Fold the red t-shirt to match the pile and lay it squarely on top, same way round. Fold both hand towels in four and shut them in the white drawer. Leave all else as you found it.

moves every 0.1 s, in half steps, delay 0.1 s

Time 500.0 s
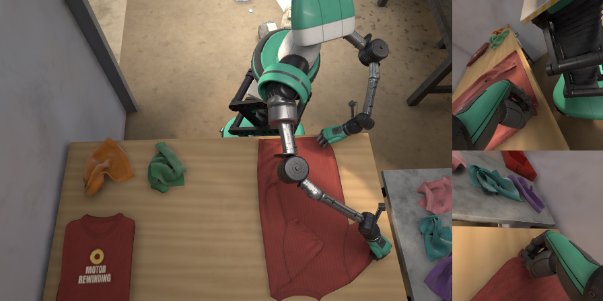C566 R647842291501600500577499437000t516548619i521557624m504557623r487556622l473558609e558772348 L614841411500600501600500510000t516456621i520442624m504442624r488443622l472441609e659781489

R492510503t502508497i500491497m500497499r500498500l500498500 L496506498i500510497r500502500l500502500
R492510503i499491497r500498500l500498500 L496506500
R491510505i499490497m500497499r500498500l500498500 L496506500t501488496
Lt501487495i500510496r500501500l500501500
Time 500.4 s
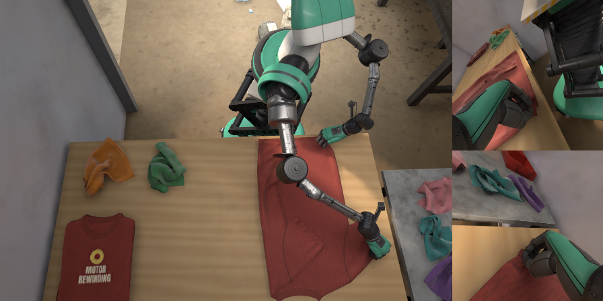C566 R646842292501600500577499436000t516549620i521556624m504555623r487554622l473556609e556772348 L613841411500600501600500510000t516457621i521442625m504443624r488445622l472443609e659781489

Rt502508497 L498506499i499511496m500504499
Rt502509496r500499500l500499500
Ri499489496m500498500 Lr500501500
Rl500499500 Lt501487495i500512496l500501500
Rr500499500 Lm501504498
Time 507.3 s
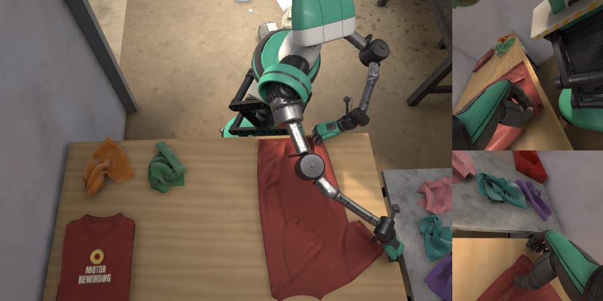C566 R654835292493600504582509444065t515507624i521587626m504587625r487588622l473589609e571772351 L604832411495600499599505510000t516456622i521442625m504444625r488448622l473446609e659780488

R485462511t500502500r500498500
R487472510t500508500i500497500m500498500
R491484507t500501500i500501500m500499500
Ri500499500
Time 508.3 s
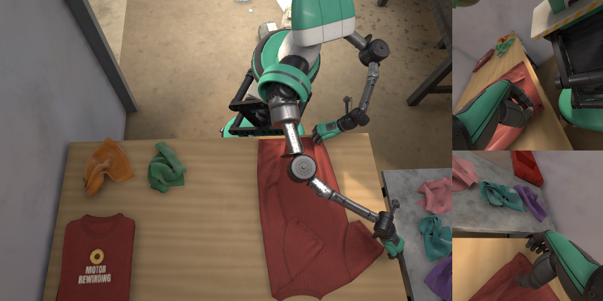C566 R652830293493600504582508444061t515509624i521586626m504585625r487585622l473587609e564770349 L604832411495600499599505510000t516456622i521442625m504444625r488448622l473446609e659780488

R481520494496502494500t500503500i500496500m500496500r500496500l500497500
R481524494496500494500t500501500i500499500m500499500
R483526495497500492500t499497500i500498500m500498500
R487528499497500492500
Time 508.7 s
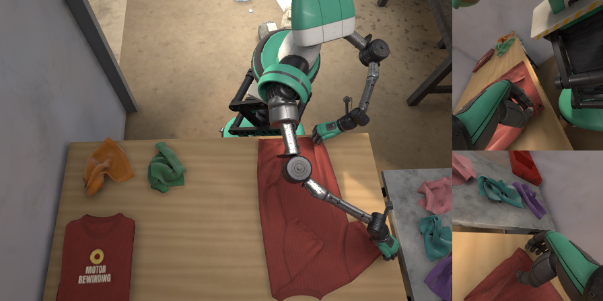C566 R649834291497600502582504443053t515514624i521582626m504582625r487581622l473583609e559771348 L604832411495600499599505510000t516456622i521442625m504444625r488448622l473446609e659780488

R490528498
R496524500
R497518501
R499510502
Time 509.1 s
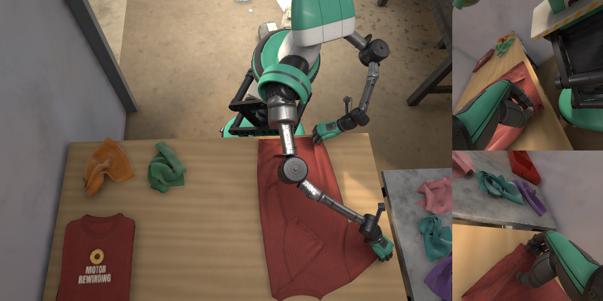C566 R647840291500600501582501443053t515513625i521580626m504581625r487581622l473583609e558773349 L604832411495600499599505510000t516456622i521442625m504444625r488448622l473446609e659780488

hold
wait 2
R500500500
R500504500
R500506500
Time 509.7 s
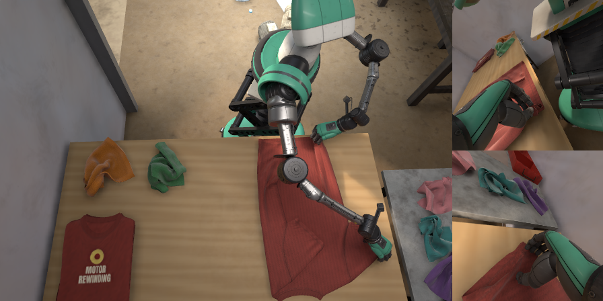C566 R647841291500600501582501443053t515513625i521580626m504581625r487581622l473583609e558773349 L604832411495600499599505510000t516456622i521442625m504444625r488448622l473446609e659780488

R500506500
R500506500
R500508500i500501500
R500508500500500500500t500501500
hold
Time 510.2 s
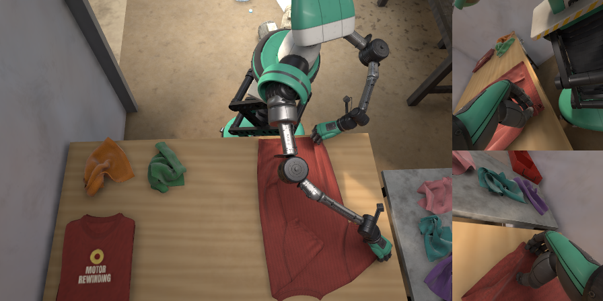C566 R647841291500600500582500443053t515512624i521580626m504580625r487581622l473583609e558774349 L604832411495600499599505510000t516456622i521442625m504444625r488448622l473446609e659780488

hold
R497508501i500499500r500496500l500496500
R497508503t501511499i500494499m500497500r500494500l500493500
R495508502t502523496i500488498m500494499
R495508502t503534492i500483497m500490498r500496500l500496500
R495506502t503529491i500484497m500489498r500495500l500495500
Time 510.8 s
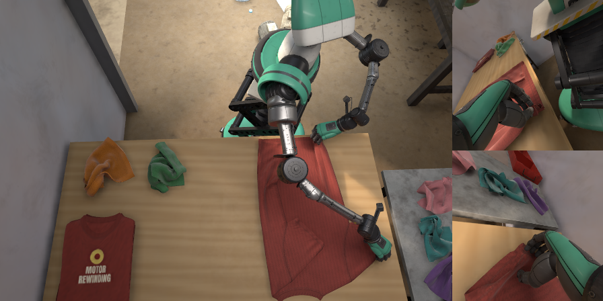C566 R647842291500600500582500443031t516527623i521571624m504576624r487575622l473577609e557774349 L604832411495600499599505510000t516456622i521442625m504444625r488448622l473446609e659780488

R496506505t501513496m500491499r500492500l500493500
R496504505t499498502i500496500m500494500r500491500l500491500
R494504504t499492504i500500501m500498501r500492500l500493500
R495506502t499492503r500496500
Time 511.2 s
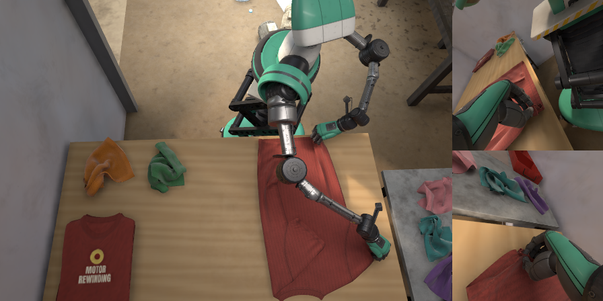C566 R646842292500600500582500443005t517543619i521561623m504565623r487566622l473568609e556774349 L604832411495600499599505510000t516456622i521442625m504444625r488448622l473446609e659780488

R495508502t499490504i500504502m500502502r500501500l500502500
R495508502t499489504i500505502r500504500
R492508503t499489503i500506502m500502502l500504500
Rt500496502i500503501m500502501r500498500l500498500
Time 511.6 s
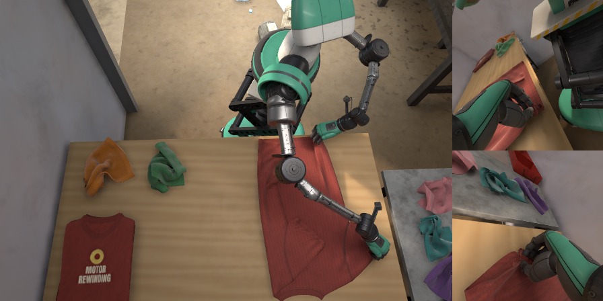C566 R646842292501600500582499443016t515534623i521563624m504566624r487566622l473568609e555773348 L604832411495600499599505510000t516456622i521442625m504444625r488448622l473446609e659780488

R494510504t500502500i500499500m500499500r500495500l500495500
R494510504t501511497i500494499m500497499
R494510504t502520493i500489497m500494498r500497500
R495508502t503525489i500487495m500493498l500499500
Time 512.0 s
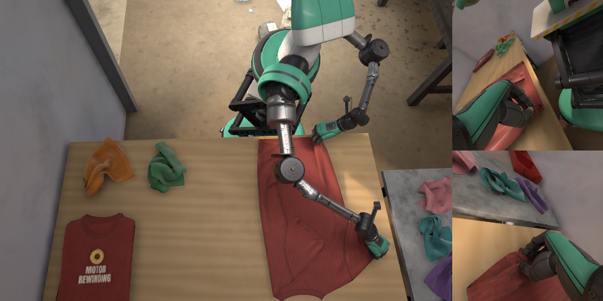C566 R645842293501600500582500443009t516539622i521561624m504565624r487562622l473564609e554773348 L604832411495600499599505510000t516456622i521442625m504444625r488448622l473446609e659780488

R495506502i500489496m500494498r500498500l500498500
R494506504t502517492i499488496
R494508504m500496499r500498500l500498500
R494508504t502517492i499486496r500498500l500498500
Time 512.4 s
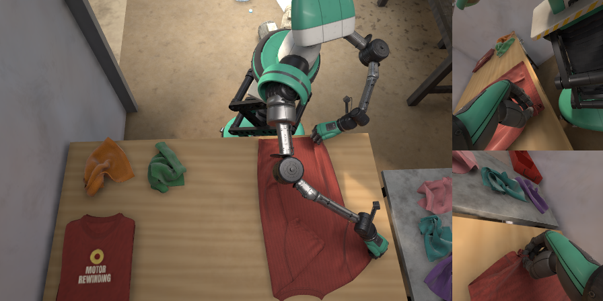C566 R644842293501600500582499443000t516546620i521560624m504560622r487560622l472562609e553773348 L604832411495600499599505510000t516456622i521442625m504444625r488448622l473446609e659780488

Ri499485495m500496499r500498500l500498500
R492510503t503517491i499484494m500496499r500498500l500498500
R492510503i499483494m501496499r500498500l500498500
Rt503517491
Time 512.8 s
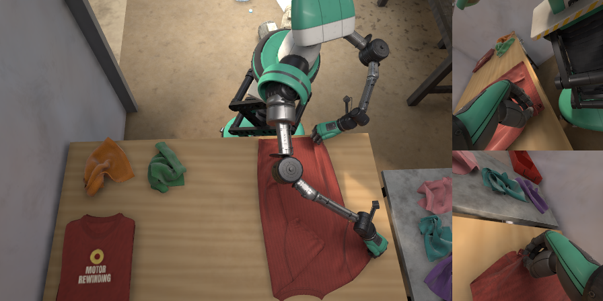C566 R644842294501600500582499443000t515547620i520561625m504558623r487558622l472560609e552773348 L604832411495600499599505510000t516456622i521442625m504444625r488448622l473446609e659780488

hold
Rt503518491m500496499r500499500l500499500
Ri500483494
Rm500495499r500499500
Rt503519490i499482493m500495498r500499500l500499500
R497508503m500495498r500498500
hold
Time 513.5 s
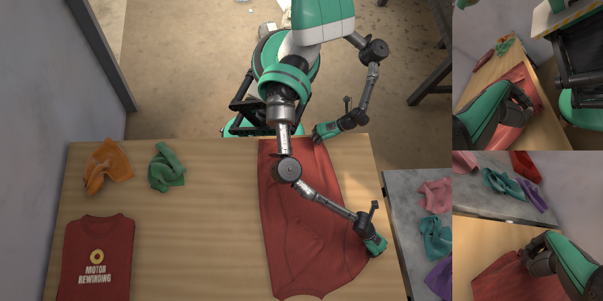C566 R643841294501600500582499443000t515547620i520561625m504557624r487555622l472557609e552772348 L604832411495600499599505510000t516456622i521442625m504444625r488448622l473446609e659780488

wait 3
Ri500481493
R494504500
R489494500500498500500l500499500
R484480502498496499500t503520490m501495498
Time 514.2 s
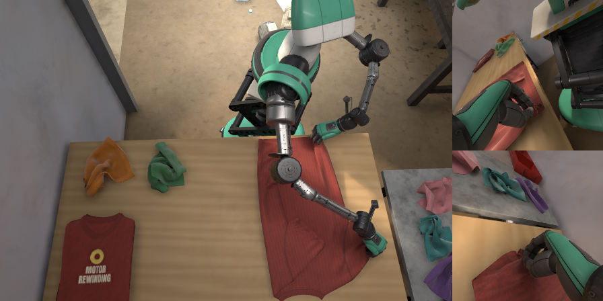C566 R642841294501600500583499444000t516547620i521560625m504557624r487554622l472557609e551772348 L604832411495600499599505510000t516456622i521442625m504444625r488448622l473446609e659780488

R477462503497496497500
R472450505495494496500
R468448504496494494500m500494498 L500498500
R466452503496494494500m500494497r500499500
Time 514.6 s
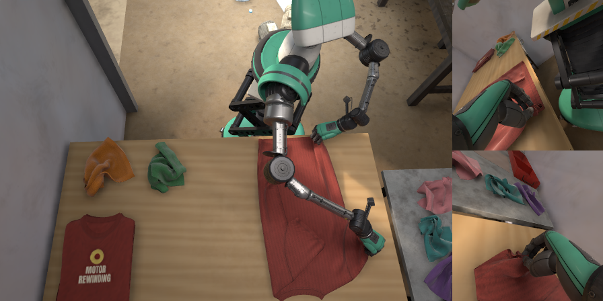C566 R638833295504600497584495447000t516548621i521561626m504557624r487554622l472556609e543768347 L604832411495600499599505510000t516456622i521442625m504444625r488448622l473446609e659780488

R462454501496494494500
R460456503498492495500t503520489m500494497l500499500 L498500499
R458456502498492495500 L498500499
R456458501496494494500
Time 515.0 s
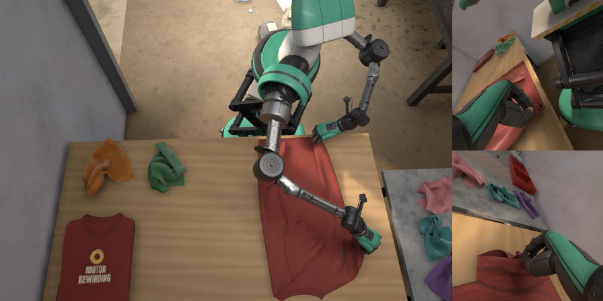C566 R630824295508600495587491451000t516548621i521561626m504557624r487553622l472555609e533761348 L604832410495600499599505510000t516456622i521442625m504444625r488448622l473446609e659780488

R454460500496494494500 L498500499
R454464500499494493500 L498498499
R452466499499494493500 L496498498
R450470500497494492500 L496496500
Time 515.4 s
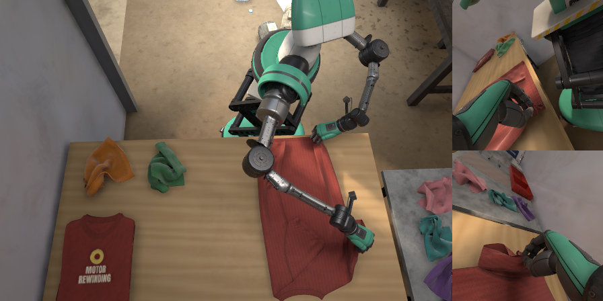C566 R621816295513599493588485455000t516548621i521561626m504557624r487553622l472555609e523755351 L603831410495600499599505510000t516456622i521442625m504444625r488448622l473446609e658780487

R448470500497494492500 L494494500
R445474501499494493500 L491492501499500502500
R445476501498494495500 L487490499
R444480500496494494500 L487492501501500503500
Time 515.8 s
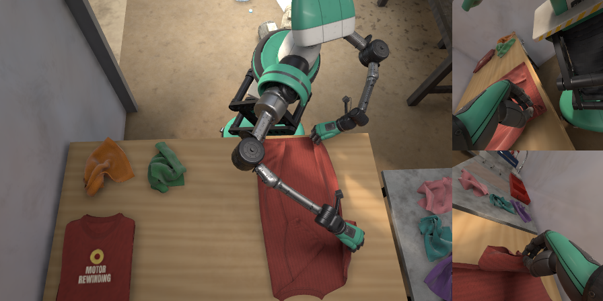C566 R611810294518598491589480459000t516548621i521561626m504557624r487553622l472555609e514748356 L602830410494600499599506510000t516456622i521442625m504444625r488448622l473446609e658780487

R444486500497492492500 L485494500
R442496499498492490500i499480493 L485498500501500503500
R444506500499492491500 L483500499499500502500
R444516500499494493500 L483504499498500504500
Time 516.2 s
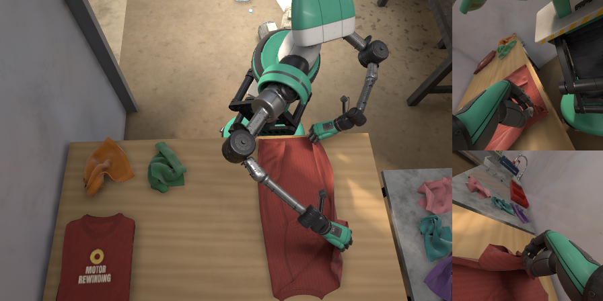C566 R600809294524597490589474464000t516548621i522560626m504557624r487553622l472555609e507746361 L598829410493600500599507510000t516456622i521442625m504444625r488448622l473446609e658781486

R444522500498494495500t503521489m501494497 L482506501
R445524501497492492500 L482508501
R446526499497492492500r500499500 L482508501501500503500
R449528498497492492500m500493497e474542521 L483508499
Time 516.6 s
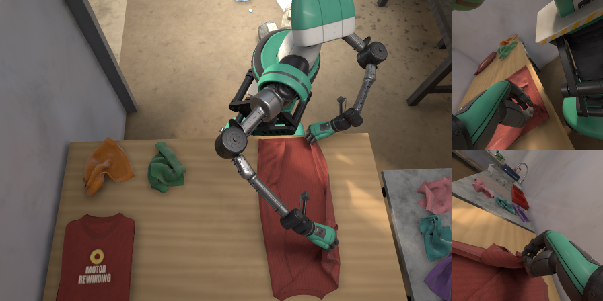C566 R589814294529595489590469468000t516548621i522560626m504557624r487553622l472555609e501750365 L595831410491600499599509509000t516456622i521442625m504444625r488448622l473446609e657782485

R451532499497492492500i497480492e475548522 L485510500499500502500
R454534500497492492500l500499500e477554523 L487510501499500502500
R455538498497494492500e482554521 L488512502498500504500
R457538499497492492500e489554517 L489512500
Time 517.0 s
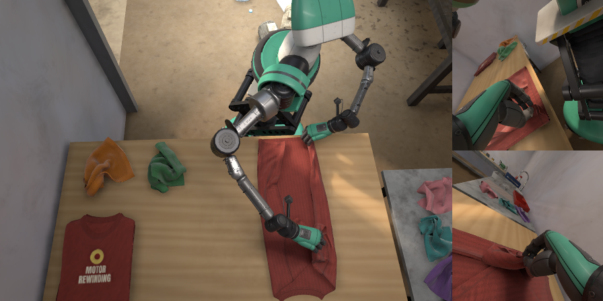C566 R579820294535593489589463473000t514548621i519560626m504557624r487552622l472554609e496760370 L592833410489599499599511509000t516456622i521442625m504444625r488448622l473446609e655784485

R460544498498492490500e496558516 L489516500500500504500e496510498
R462544497498492490500e500560515 L491512501e496506498
R467544497498492490500e505560513 L492512499
R470546500499492493500e509554510 L490516502499500502500
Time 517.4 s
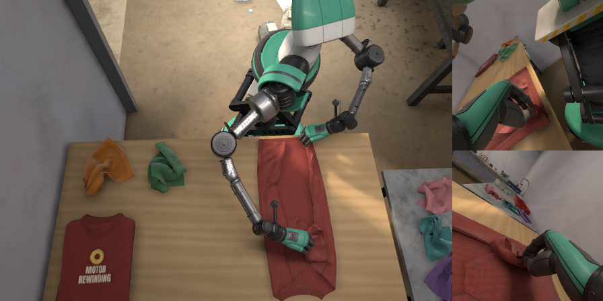C566 R572830294542590490588457479000t514548621i519560626m503557624r487552622l472554609e496772372 L590836410487599499599513509000t516456622i521442625m504444625r488448622l473446609e654786485

R478536500499494493500e510544507 L494510500
R487526499498496495500e509530504 L497506501
Re506516502 L500504500
hold
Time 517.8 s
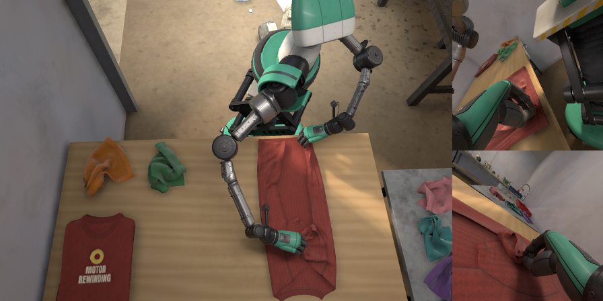C566 R569835294545589490587454482000t514548621i519560626m503557624r487552622l472554609e498779373 L589838410487599499599513509000t516456622i521442625m504444625r488448622l473446609e654787485

hold
hold
L500498500
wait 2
R493500501
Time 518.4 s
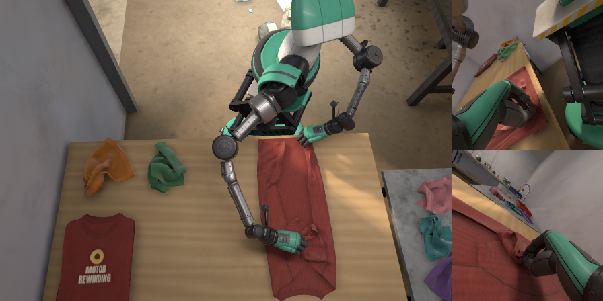C566 R569835294545589490587454482000t514548621i519560626m503557624r487552622l472554609e498779374 L589838410487599499599513509000t516456622i521442625m504444625r488448622l473446609e654787485

R487500501e499512508 L497500501499500502500
R476500501e498522514
R470500498501500498500e501524513 L496500500t501487495i500512496
R472500499t503514494i501484494m501495498r500501500l500502500e500518511 L496498500502498501500t501489496i500511496m500504498
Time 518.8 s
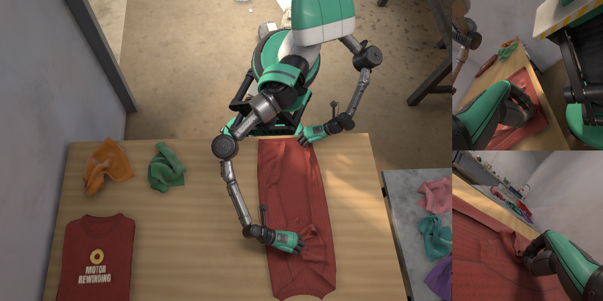C566 R565835294545589490587454482000t514548621i519560626m503557624r487552622l472554609e498782376 L589838410486599498599514509000t516456622i521441625m504444625r488448622l473446609e654787485

R483500499t502499500i501492497m501499500r500505500l500505500e501514507 L494498500t500490497i499510497m500503499
Rt500484503i501502499m500505501r501507499l500509500 Lt500495498i499508497m500502499r500498500l499498500
Rt500482504i500503499m500506501r500508500l500508500 Lt499504501i499503499m500499500r500494500l500495500
Rt500483503i500505500r500507500l501506500 Lt499510502i500499499m500497500r500492500l500495500
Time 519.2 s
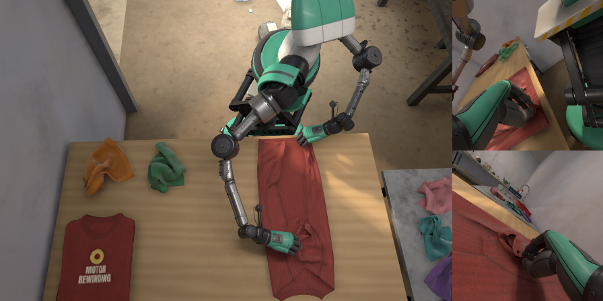C566 R562836294546588491587453482011t515535624i521561625m504561625r488559621l472563609e498784377 L588838410486599499598514510000t516457622i521442625m504443625r488445622l472444609e654787485

Rt500494501i500502500m500502500 Lt499510502i500498500m500496500l500494500
Rt500500499 Lt499509502
Rt500500499i500502500m500502500r500502500l500503500 Lt500506501i500497501m500497501r500497500l500495500
Rt500496500i500505500m500505500r500505500l500505500 Li500496500m500497500r500496500l500495500
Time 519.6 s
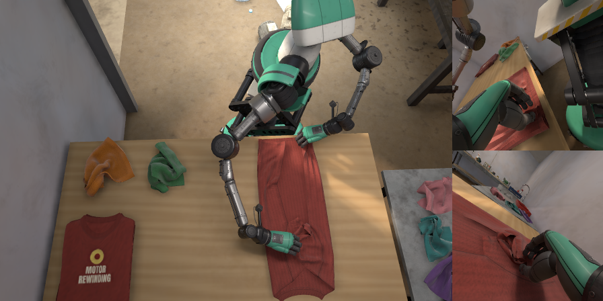C566 R562836294546588491587453482019t515530624i521564625m504563625r487564621l473566609e498784377 L588838410486599499598514510014t515468625i521440626m504439625r488439622l472437609e654787485

hold
hold
Rt500498500i500502500m500502500r500502500l500503500 Lt500502500i500498500m500498500r500499500l500499500
R499500502501498507500t500498500i500502500m500503500r500503500 L497500501498500504500i500499500
R499500502503498514500t500498500i500502500l500502500 L497500501499500508500t500501500
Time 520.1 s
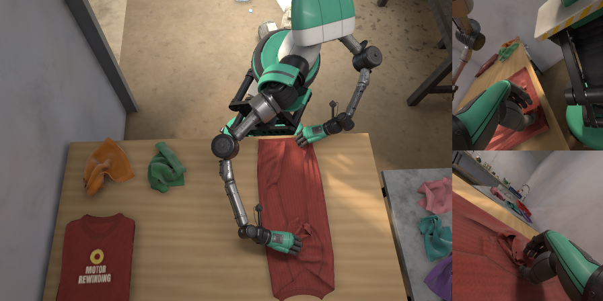C566 R562836294546589491587453482028t515525624i521569625m504568625r487569621l473571609e498783376 L588838410485599499598515510019t515470624i521436625m504436625r488435622l472433609e654787485

R501500503504498521500t500498500l500501500 L497498501499500513500
R502500505504498526500i500501500m500501500l500501500 L498498499498500514500
R501502509505498530500 L496498500498500514500
R499502508506498531500 L496498500498500514500
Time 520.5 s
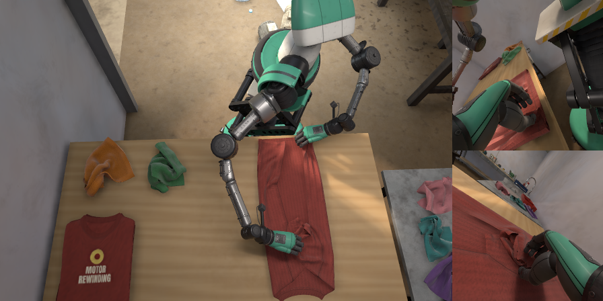C566 R562836295532595494593468482032t515523624i521570625m504571625r487571621l473573609e497776374 L587837410477597498597523510021t515471625i521436625m504435625r488435622l472433609e653791487

R499502508506498531500 L494496500497500516500
R498502506505498528500 L494498500497500516500
R497500503505498530500 L489500500499500513500
R494500500505498530500 L487500501
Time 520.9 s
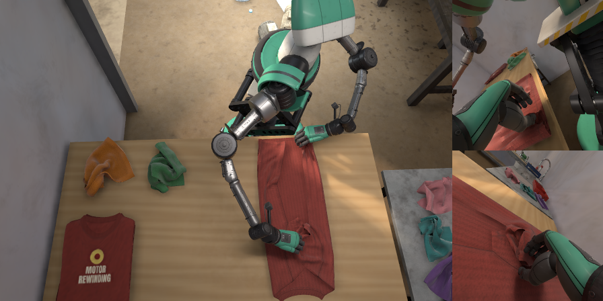C566 R561837296512599498598488483033t515523624i521571625m504571625r487571621l473573609e497768370 L585837410467594497594533509021t515471625i521436625m504435625r488435622l472433609e651794489

R492498499505498530500 L480498500
R487498499505500530500 L478500500
R484498497505500530500 L476500501
R482498497505500528500 L476500501
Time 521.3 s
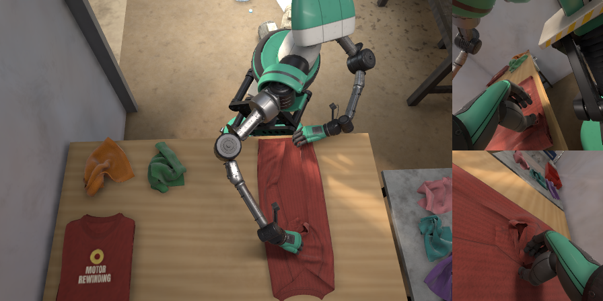C566 R558836296491600502598509483033t515523624i521571625m504571625r487571621l473573609e501762366 L581837410466594497593535509021t515471625i521436625m504435625r488435622l472433609e650795488

R479498498504500526500 L474500500
R477500497502500520500 L474500500
R473500497502500512500 L471502501
R467502497 L473502502e495500491
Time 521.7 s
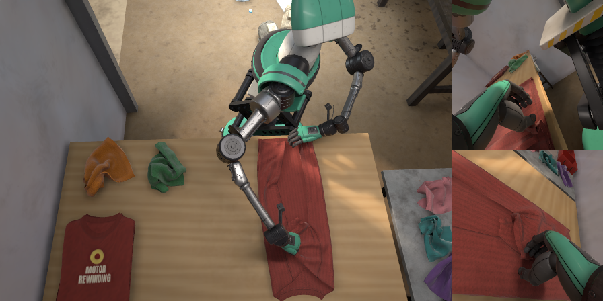C566 R554836296475597504595525484033t515523624i521571625m504571625r487571621l473573609e502760364 L576837410466594497593534509021t515471625i521436625m504435625r488435622l472433609e648796486

R465502496 L474502500e496498490
R467500497t500499500i500501500m500501500r500501500l500501500 L477498499t500501500i500499500m500499500r500499500l500498500
R477490499 L483490499
R486478503t500498500i500502500m500501500r500502500l500502500 L492478499t500502500i500498500m500498500r500498500l500498500
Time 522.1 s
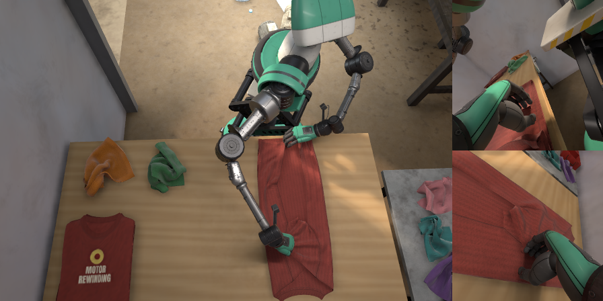C566 R547836295475597505595526484034t515523624i521571625m504572625r487572621l473573609e501760365 L571837409466594497593534509021t515471625i521435625m504435625r488434622l472432609e648796484

R498470506m500501500 L498470499t500502500
R501466507t500498500i500502500m500502500r500502500l500502500 L503468499t500503500i500498500m500498500r500497500l500498500
R504464506i500501500 L504468500t500502500i500498500r500498500
R502466505t501498500i500501500m500502500r500502500l500502500 L505466498t500502500i500498500m500498500r500498500l500498500
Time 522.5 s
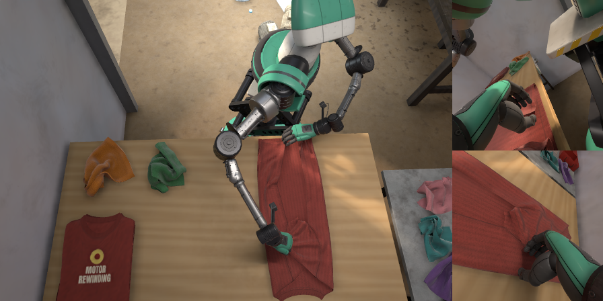C566 R546830296475597504595526484038t514521624i521573625m504573625r487574622l473576609e499759367 L571832409466594496593534509026t515474625i521433625m504432625r488432622l472430609e649793484

R503466508i500501500r500501500 L504466500i500498500l500498500
R503466508t500498500r500501500 L505468498t500502500m500498500r500498500
R502472505i500501500l500501500 L505474498i500499500r500499500
R503480503t500499500 L503480499
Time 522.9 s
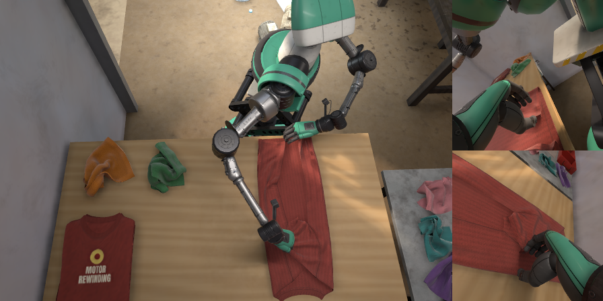C566 R547824297475597504595526484041t515519624i521574625m504575625r487575622l473577609e497758368 L572825409466594496593535509030t515476624i521431625m504430625r488430622l472428609e650791483

R501490503 L502490501
hold
hold
hold
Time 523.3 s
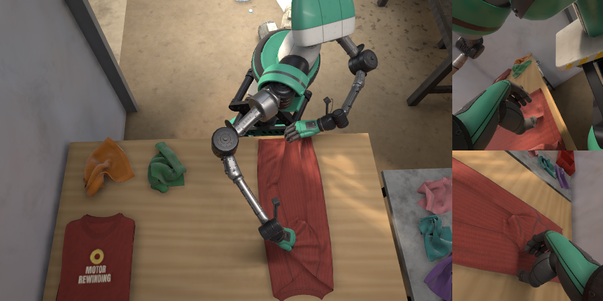C566 R547822297475597505595526484042t515519624i521575625m504575625r487575622l473578609e497758369 L572823409466594496593535509031t515476624i521430625m504430625r488430622l472428609e650791483

R519494506499500497500t500499500i500501500m500501500r500501500l500501500 L511496500502498496500i500499500m500499500r500499500l500499500e508488501
R543488516498498495500t500498500i500502500m500502500r500502500l500502500 L525492502503496493500t500502500i500497500m500498500r500497500l500497500e517480505
R571482528499496493500 L544488503503492488500e525472513
R588480539498496488500t500498500i500502500m500503500r500503500l500502500 L555486508504490486500t500503500m500498500e530470521
R599476544499496487500t500498500m500502500r500502500 L565484510503488484500t501503500i500498500m500498500r500498500l500498500
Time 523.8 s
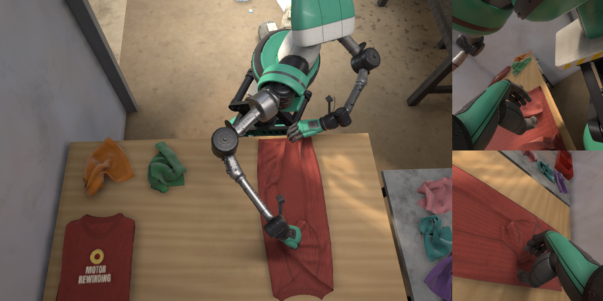C566 R557820301478597504596522485045t515517624i521577625m504577625r487577621l472579609e498758368 L578822409471596497595529514035t514478624i521428625m504428625r488427622l472425609e654786485

R600476547499496487500t500498500i500502500m500502500r500502500l500502500 L565486515503488482500m500498500l500498500
R599478548499496487500t500498500e511506489 L569488516504486480500t500503500i500497500m500497500r500498500l500497500
R598480550497496486500t500498500i500502500m500501500r500502500l500502500 L573488518506486481500r500498500
R597484552497496486500 L576488521505488483500t500503500i500498500m500498500r500498500l500497500
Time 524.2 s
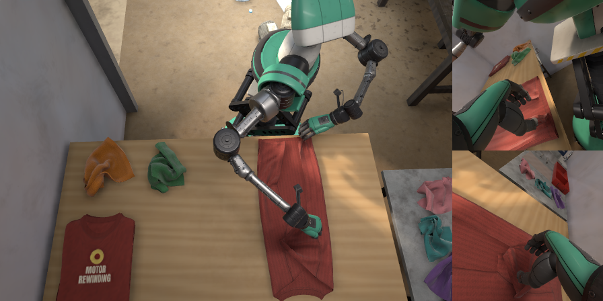C566 R577816310487599502598513488049t515515624i521579625m504579626r487580621l472581609e500758366 L592819412483599497596517523041t515481624i521425625m504425625r488425622l472423609e661779492

R596486556497496486500m500501500 L578488522503488482500i500498500m500498500r500498500
R595490558500496485500 L581490524504488480500t500502500r500498500e526462541
R592492559499496487500 L583490524505486483500t500502500i500498500m500498500r500498500l501498500e523462542
R592496559499496491500 L588492529505482489500
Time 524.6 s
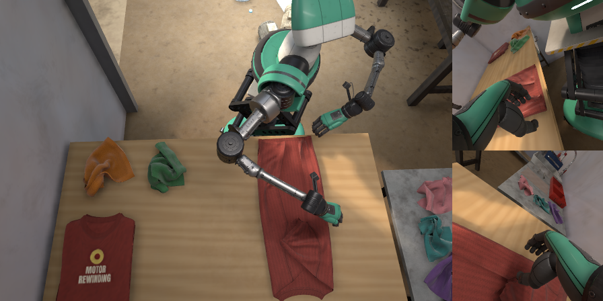C566 R597813321497600500599503490051t515514624i521580625m504580626r487581621l472583609e504757362 L609817417496600499595504531046t515484624i521423625m504423625r488422622l472420609e666773500

R591498562500496496500 L591492532502478494500i500498500m500498500r500498500
R592498565499496497500 L597494539501476498500t500501500i500499500
R591498567500496500500 L598494541500476500500t500501500i500499500l500499500
R589498568500496500500 L600494547500476500500t500501500
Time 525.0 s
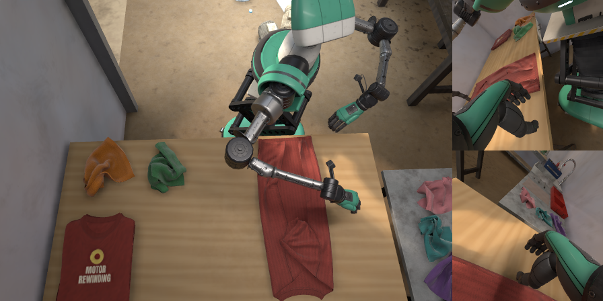C566 R616813333500600500600500493051t515514624i521580625m504580626r487581621l472583609e514756356 L628816423500600500589500546049t515485624i521421625m503421625r488420622l473419609e669771515

R584500568500494500500 L599494548500478500500t500501500i500499500r500499500e502488577
R578500568 L600496551500478500500e499486574
R575498569498496499500 L599496553500478500500e495486569
R571498567498496499500 L598498555501478498500
